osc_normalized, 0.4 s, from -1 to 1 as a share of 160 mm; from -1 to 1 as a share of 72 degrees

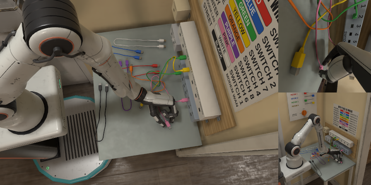R 607 -141 21, 12 -77 -63, 98 19 -3, 9, tips 21 45 177, 22 88 178, 9 63 108, -14 57 93, -30 56 85. Camera 451 -270 920, 7 32 -95, 97 -24 -1

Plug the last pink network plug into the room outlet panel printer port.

[0.005, -0.006, 0.003, -0.001, 0.001, -0.003, 0.88, 0.000, 0.000, 0.000, 0.000, 0.000, 0.000, 0.002, 0.001, -0.016, 0.000, 0.000, 0.000, 0.000, 0.000, 0.000]
